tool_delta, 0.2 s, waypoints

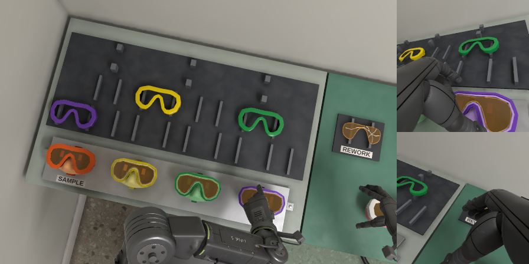R 432 956 -56, -45 89 8, 18 0 98, 81, tips 12 -9 104, 18 87 105, 3 88 106, -10 88 102, -23 85 88. L 200 1035 -45, 31 94 13, 38 0 -92, 51, tips 13 4 104, 12 -83 105, 5 -37 63, -8 -34 55, -18 -33 50. Base. Camera 1146, 1 99 14, 100 -1 0

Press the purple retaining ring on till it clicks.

R500500500t500500500i500499500m500500500r500500500l500502499 L505505507503495496501t500500500i500501500m500500500r500500500l500500500 B500500500
